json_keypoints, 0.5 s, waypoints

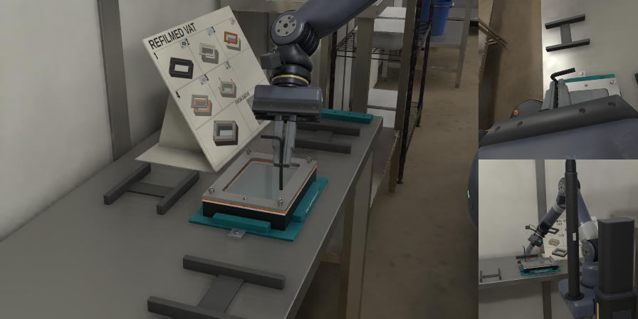R 475 287 987, -10 63 -77, 99 15 -1, 5. Base. Camera 220 1150 1382, 33 -85 -40, -94 -35 -1
{"arm": {"points": [487.5, 211.4, 1079.0, 462.9, 285.5, 987.1, 487.2, 289.3, 986.8]}, "base": [0.0, 0.0, 0.000]}

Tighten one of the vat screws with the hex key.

{"arm": {"points": [487.3, 209.5, 1074.4, 465.4, 283.8, 982.3, 485.1, 287.2, 982.5]}, "base": [-0.1, -0.9, 0.000]}
